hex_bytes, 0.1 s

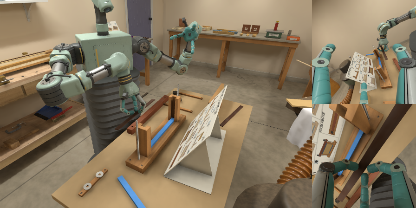R -92 487 761, 26 95 -17, -83 31 47, 21, tips 0 -23 133, 13 9 132, -13 9 131. L 167 223 1110, -36 7 -93, -93 1 36, 142, tips 0 82 147, 71 -41 147, -71 -41 147. Base. Camera 651, 0 50 87, 100 0 0

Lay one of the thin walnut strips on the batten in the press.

77670A7D98167F9806F50800800800800800800800800800800800800800800800000800800800800800800800800800800800800
